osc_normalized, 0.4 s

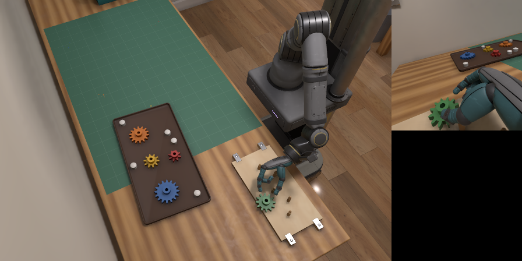R 407 388 54, 52 63 -58, 77 -64 0, 21, tips 13 16 104, 13 62 106, 6 37 62. Base. Camera 784 670 1010, -24 -50 -83, -89 45 -1

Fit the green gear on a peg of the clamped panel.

[0.057, 0.065, -0.041, 0.000, 0.000, 0.000, 0.48, 0.000, 0.000, 0.000, 0.000, 0.000, 0.000, 0.000, 0.000, 0.000, 0.000, 0.000, 0.000]
